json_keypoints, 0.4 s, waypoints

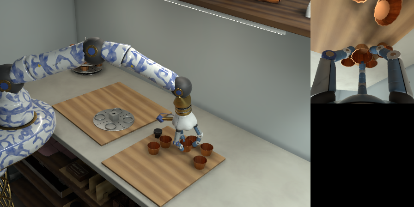R 482 -508 72, 14 -7 -99, 99 7 14, 42, tips 0 -29 146, 25 14 146, -25 15 146. Base. Camera -446 -1212 917, 63 59 -50, 70 -71 4
{"arm": {"points": [464.9, -499.6, 190.3, 451.5, -510.1, 67.5, 512.9, -505.5, 76.2], "thumb": [0.0, -29.2, 146.2], "index": [25.0, 14.4, 145.9], "middle": [-25.2, 14.6, 145.8]}, "base": [0.0, 0.0, 0.000]}

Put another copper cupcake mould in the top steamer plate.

{"arm": {"points": [480.3, -414.3, 223.4, 474.5, -424.5, 101.7, 520.7, -417.3, 108.0], "thumb": [0.0, -18.8, 142.8], "index": [12.2, 7.4, 141.1], "middle": [-12.2, 6.7, 141.0]}, "base": [0.0, -0.1, 0.000]}
